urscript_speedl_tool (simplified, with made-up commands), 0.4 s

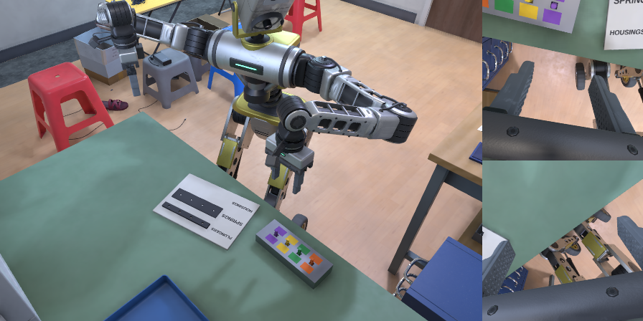R -329 622 1024, 0 100 0, -31 0 95, 110. L 108 701 677, 0 100 0, -69 0 72, 60. Base. Camera 879, 0 68 73, 100 1 0

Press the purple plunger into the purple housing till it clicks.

halt
